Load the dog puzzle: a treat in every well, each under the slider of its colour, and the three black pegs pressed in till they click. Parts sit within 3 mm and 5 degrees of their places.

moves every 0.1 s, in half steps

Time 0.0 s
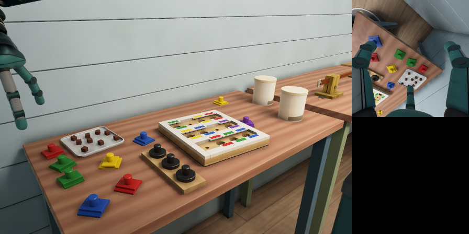C522 R411547379500600500432500573148t500416653i573542653m427542653e461471377

Rt500501500i499499500m501499500
Rt500505500i493496501m507496501
Rt500524506i478488506m522488506
Rt500532507i478488505m522488505
Rt500532505i478487503m522487503
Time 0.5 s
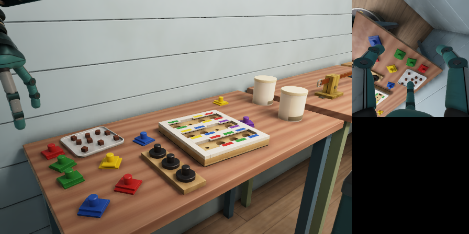C522 R411547379500600500432499573112t500437658i556532657m444532657e461471377

Rt500530501i478487501m522487501
Rt500522499i478488499m522488499
Rt500516497i479488497m521488497
Rt500511495i484491496m521488495
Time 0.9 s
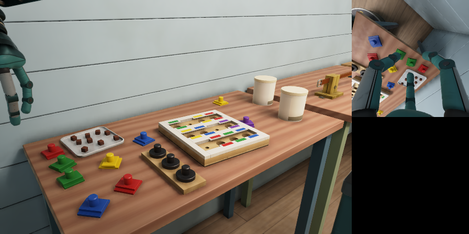C522 R411547379500600500432499573051t500468658i530517657m470517657e461471377

Rt500510494i488493495m520488493
Rm519489491
Rm519489489
Rm518490488
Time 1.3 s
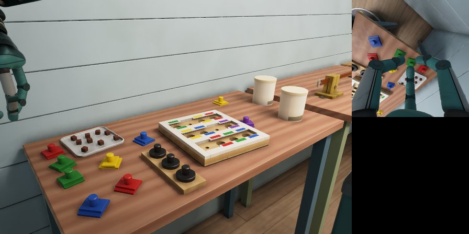C522 R411547379500600500432499573017t500478652i519511652m494504647e461471377

Rm515491488
B502500494
B507500480
R500500503 B514500462
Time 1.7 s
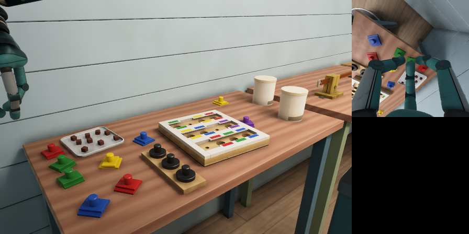C522 R411546383500600501434499575018t500479652i519511652m508495636e461471380

B520499447
R499502512 B523499439
B523499440
B520499448
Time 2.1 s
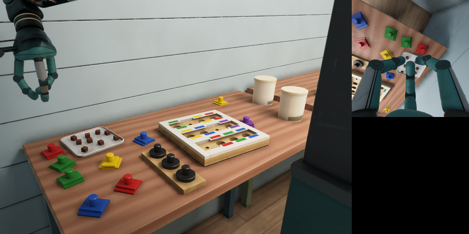C522 R414547416500600500447500585019t500479652i519511652m508495636e463471403

R502498494 B515499461
B508500479
R500498490
hold
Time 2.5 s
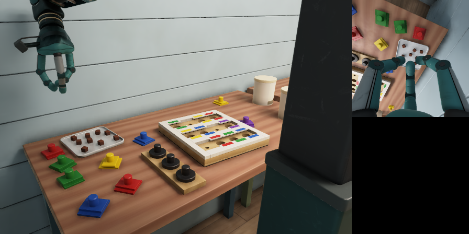C522 R418547429500600500454500589019t500479652i519511652m508495636e465471413

R498498496
hold
hold
hold
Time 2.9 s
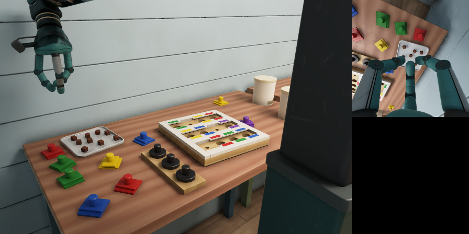C522 R418547428500600500454499589019t500479652i519511652m508495636e465471412

hold
hold
R499510502503506500500
R498524509504514501500
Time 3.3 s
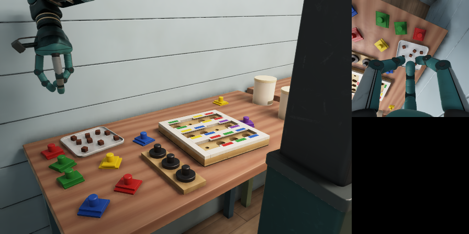C522 R417547428500600501455499589019t500479652i519511652m508495636e465472412

R499540514506524502500e514548501
R498548519508532503500e518556499
R502554517509534502500e521556498
R502552514508536503500
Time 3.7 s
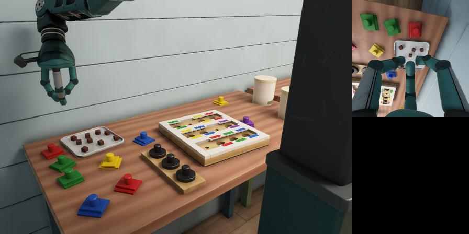C522 R418557432500600507475493597019t500479652i519511652m508495636e468482412

R504550511506536502500
R507546510506536502500
R508544509505536504500
R511542506502536504500
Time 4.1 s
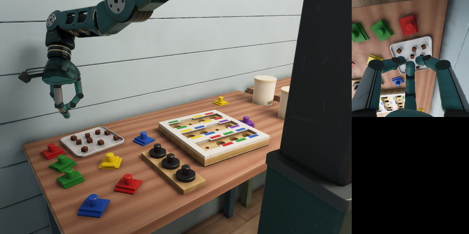C522 R419568434500599511503489599019t500479652i519511652m508495636e474494411

R512536501500534503500
R513532500500536503500
R514530498500536503500
R518528496498536503500
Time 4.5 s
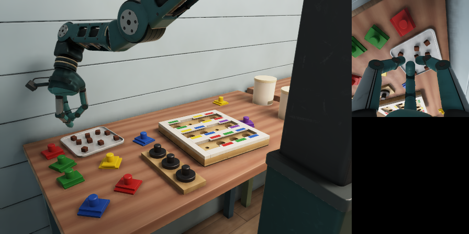C522 R422575434502599511530489595019t500479652i519511652m508495636e481504409

R518528493496534502500
R518528493496534502500
R517530490495536504500
R520534487495536504500
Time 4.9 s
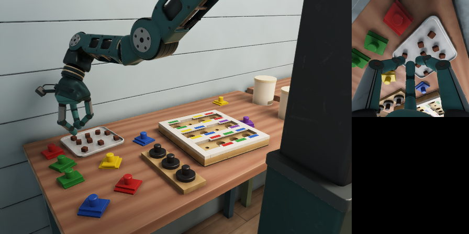C522 R426581432502600507554493584019t500479652i519511652m508495636e488513406

R518536486494534505500
R518538486492532504500
R515532486493526502500
R510524490496518502500
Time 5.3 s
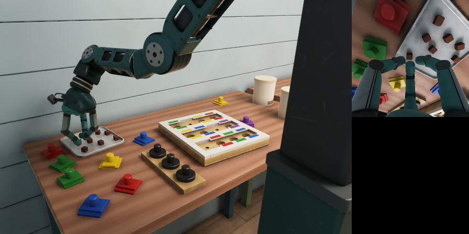C522 R430589429501600501572499569019t500479652i519511652m508495636e494520402

R504514495499510502500
R501504498499504502500
hold
hold
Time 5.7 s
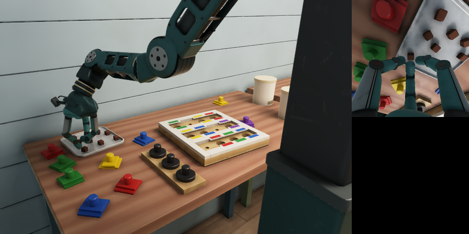C522 R430590429500600500576500565019t500479652i519511652m508495636e496521402

R502510501
R502520501
R499520502
R499516502
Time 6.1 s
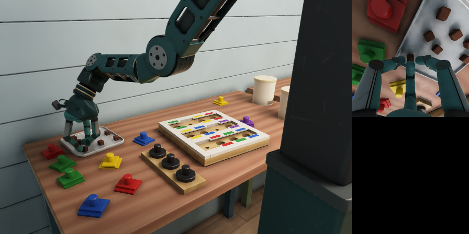C522 R430594429500600500576500566019t500479652i519511652m508495636e495521402

hold
hold
hold
hold
Rt500505500i495497500
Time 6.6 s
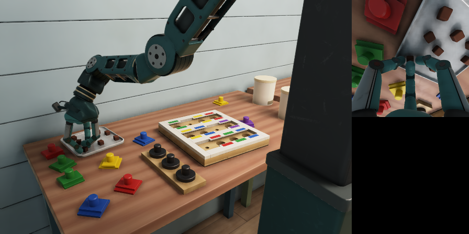C522 R430595429500600500576500566019t500479652i519511652m508495636e495520402

hold
hold
Rt500502500i498499500
Rt500504500i497498500
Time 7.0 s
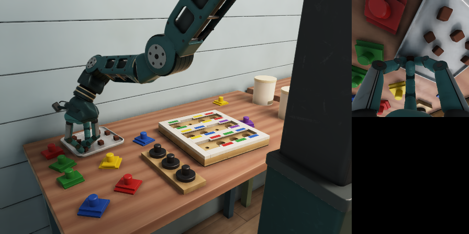C522 R430595429500600500576500566013t500483653i515509653m508495636e495520402

Rt500505500i496498500
Rt500506499i495497499
Rt500506498i494496498
Rt500506497i493496497
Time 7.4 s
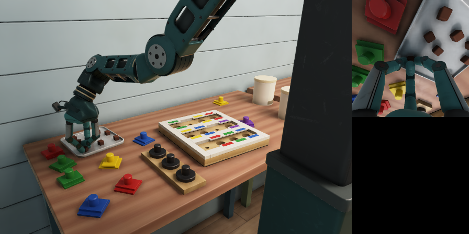C522 R430594429500600500576500566012t500485653i515508654m508495636e495520402

Rt500505496i492496495
hold
hold
R506484502500502500500
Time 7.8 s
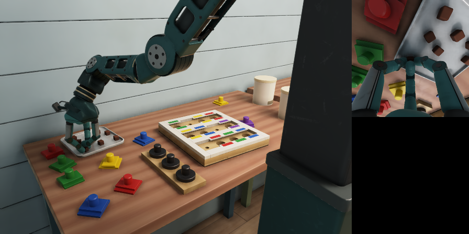C522 R430595429500600500575500566011t500484652i514508652m508495636e495521402

R518466503500504500500
R550466507500512500500
R580474512500518500500
R596484514500522500500
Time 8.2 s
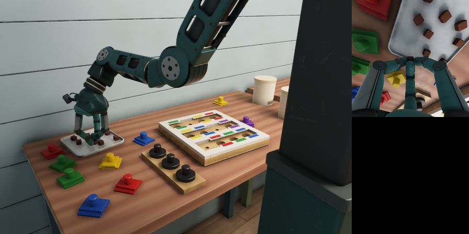C522 R440588430500600500581500559011t500484652i514508652m509495635e505528398

R601490515500524500500
R602494516500526497500
R600496517500526497500
R600498517501526498500
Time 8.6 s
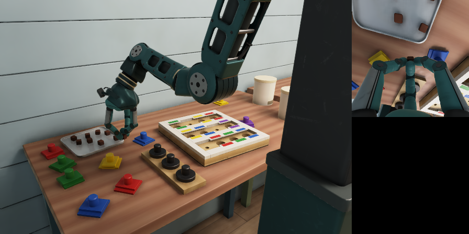C522 R462586434500600500590500543011t500484652i514508652m509495635e520535391

R601496515500528500500
R601496515498528499500
R600496517500526497500
R600496517501524498500
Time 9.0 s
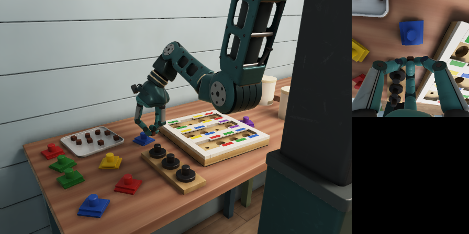C522 R484585438499600500597501524011t500484652i514508652m509495635e531538384

R600496517501524498500
R598496515501524498500
R592498516500522497500
R575502513500516497500
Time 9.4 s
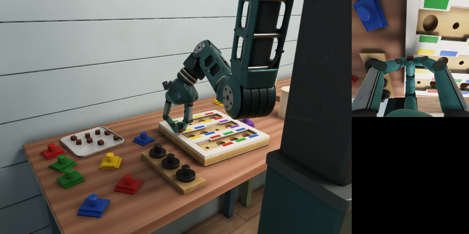C522 R505585441499600500600501506011t500484652i514508652m509495635e536539379

R553504509501510498500
R526502505
R508500503
R499500502498500499500
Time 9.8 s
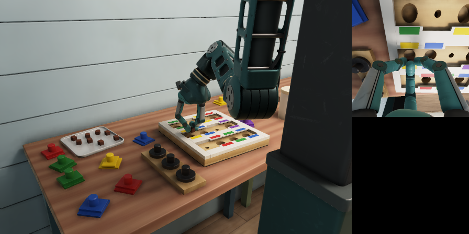C522 R513585442500600501600500501011t500484652i514508652m509495635e537539378

hold
hold
R500512500
R500522500
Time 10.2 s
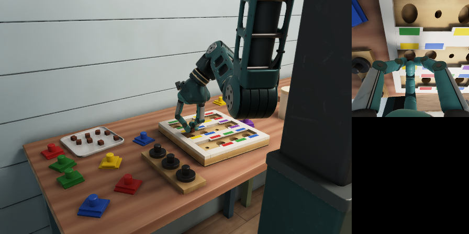C522 R513586443500600500600500501011t500484652i514508652m509495635e537539378

R500522500
R500516500
R500510500
hold
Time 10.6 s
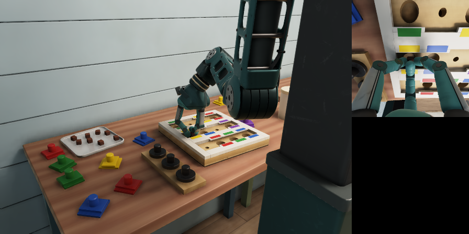C522 R513590443500600500600500501011t500484652i514508652m509495635e537539378

hold
hold
Rt500493500i508505500
Rt500490500i509505499
Rt500488500i509505498
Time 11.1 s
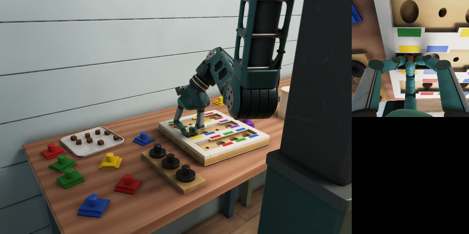C522 R513590443500600500600500501021t500477652i520512652m509495635e537539378

Rt500496500i504502500
Rt500502501i499499501
Rt500508501
Rt500508501i497498501
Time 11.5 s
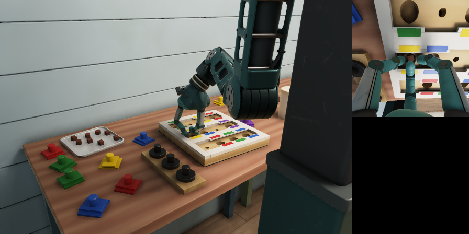C522 R513590443500600500600500501019t500480652i521512652m509495635e537539378

Rt500502500
Rt500498500
Rt500496500
hold
hold
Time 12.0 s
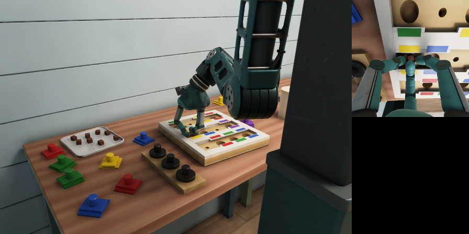C522 R513590443500600500600500501019t500479653i519511653m509495635e537539378

R508498503505500494500
R515498506510500487500
R517498508509500484500
R517498508509500484500
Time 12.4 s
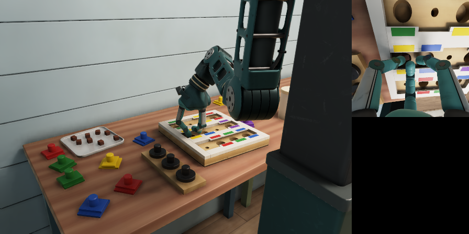C522 R515589444508600505600492501019t500478653i519511653m509495635e537539376

R511502506
R503508500502500497500
R497506498
R494502495
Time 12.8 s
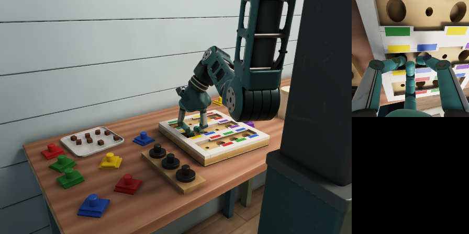C522 R517590444512599508599488501019t500479652i519511653m509495635e537539375

R495498496
R497494498499500502500
R492488497495500506500t500499500
R488484496493500512500
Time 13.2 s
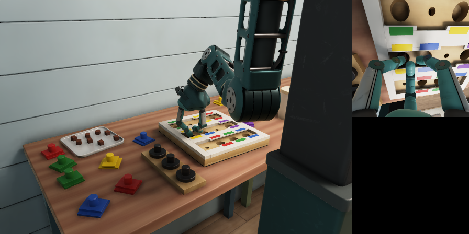C522 R515589443510599506600490501019t500478652i519511653m509495635e537539375

R486486495491500516500
R486488495491500516500
R491494496
R497498498498500503500
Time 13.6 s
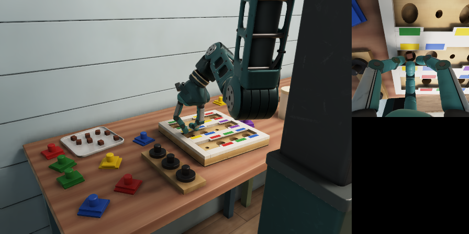C522 R512586442500600501600500501020t500478652i519511653m509495635e537539377

hold
hold
R483496500500498500500
R461492499500496500500
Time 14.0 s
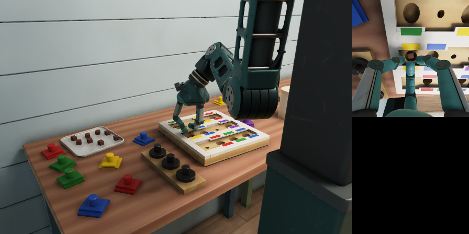C522 R511586442500600500600500502020t500478652i519511653m509495635e537539378

R434492498500492500500
R412494497500490500500
R401498496500488500500
R400500498500488500500
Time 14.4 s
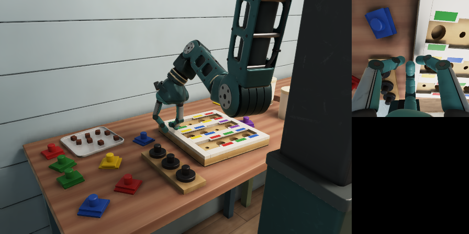C522 R493585441500600500600500509020t500478652i519511653m509495635e534538382

R400502498500486500500
R400502498500486503500
R401500496500486503500
R399500495499486502500
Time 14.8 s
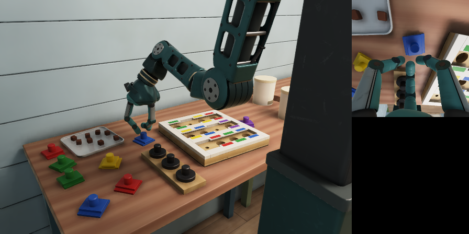C522 R472585441501600501598499519020t500478652i519511653m509495635e525536389

R398500497499486502500
R400502498502486501500
R402506497502488501500
R408512496499490502500
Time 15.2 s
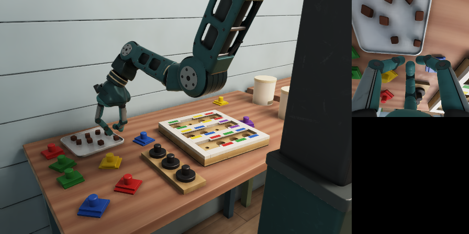C522 R449586440501600501596499529020t500478652i519511653m509495635e512531397

R434520498499492502500
R461526499500494503500
R484518498
hold
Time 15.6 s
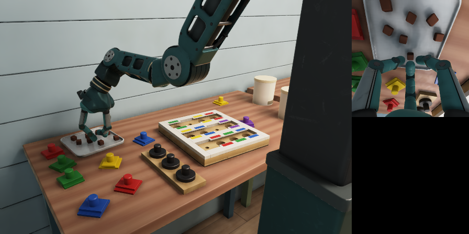C522 R439590439500600500594500533020t500478652i519511653m509495635e505526401

hold
R502500501500500500500
hold
hold
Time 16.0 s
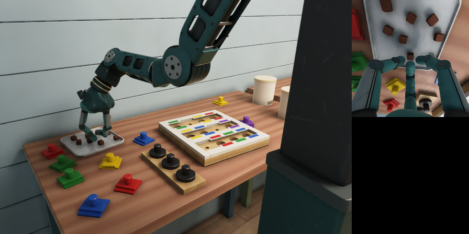C522 R439590439500600500594500533020t500478652i519511653m509495635e505526401

R500510500
R502520501
R502520501
R499516502
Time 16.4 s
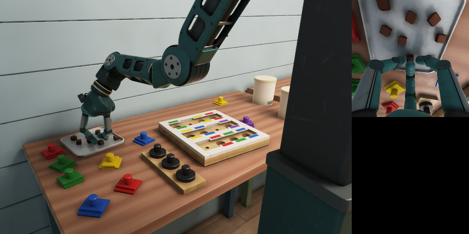C522 R439594439500600500594500533020t500478652i519511653m509495635e504526401

hold
hold
R500500500
hold
R501500498500502500500t500506500i495497500
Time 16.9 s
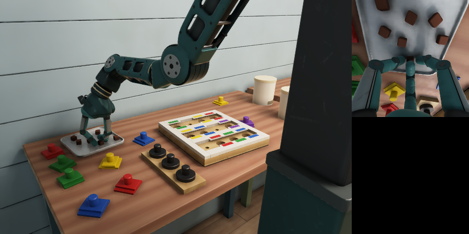C522 R439595439500600500594500533020t500478652i519511653m509495635e504526402

hold
hold
Ri497498500
Rt500503500i496498499
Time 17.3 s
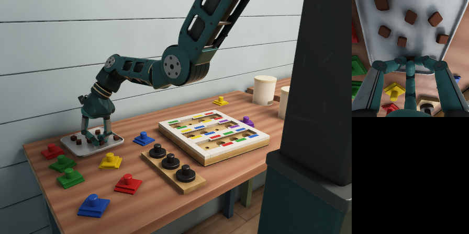C522 R439595439500600500595500533013t500483653i516509653m509495635e504526401

Rt500504499i495497498
Rt500505499i494496498
Rt500505498i493496497
Rt500506497
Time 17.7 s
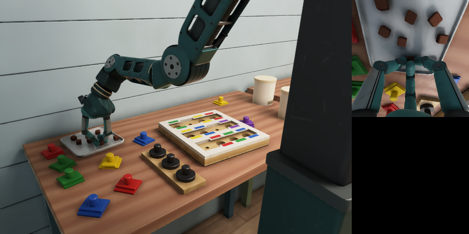C522 R439595439500600500595500533012t500484653i514508653m509495635e504526401

Ri492496496
hold
hold
R504480501
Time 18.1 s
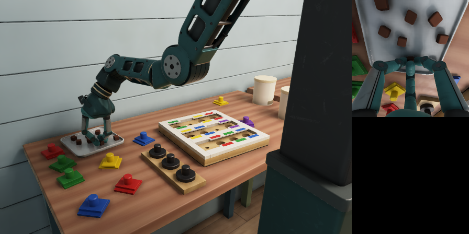C522 R439595439500600500595500533011t500485653i514508653m509495635e504526401

R513460502500502500500
R545454506500506500500
R577458507500508500500
R598472508500510500500
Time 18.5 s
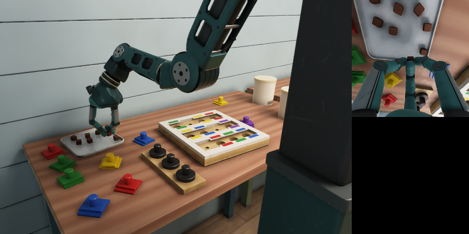C522 R448586440500600501596500529011t500485653i514508653m509495635e511530398

R607486510498512499500
R609494511498512499500
R606496511500512500500
R606496511501512498500
